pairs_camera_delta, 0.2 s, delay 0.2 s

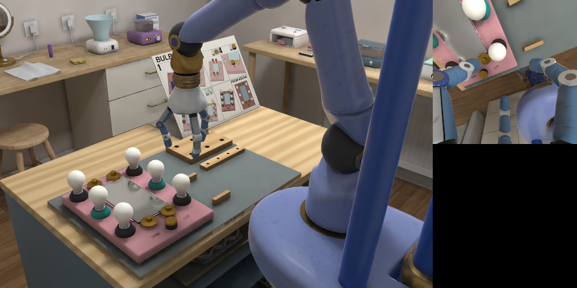R -67 -2 1067, -1 89 46, 99 7 -12, 79, tips 0 -48 147, 41 24 147, -41 24 147. Base. Camera 696, 1 -89 -46

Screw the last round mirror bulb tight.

position x=+36 y=-25 z=-13 rotation rx=-0.4 ry=-13.6 rz=-7.0 grip=+1 thumb thumb_x=+0 thumb_y=+1 thumb_z=+0 index index_x=+0 index_y=+0 index_z=+0 middle middle_x=+0 middle_y=+1 middle_z=+0 | base forward=+0 left=+0 turn_left=+0.0
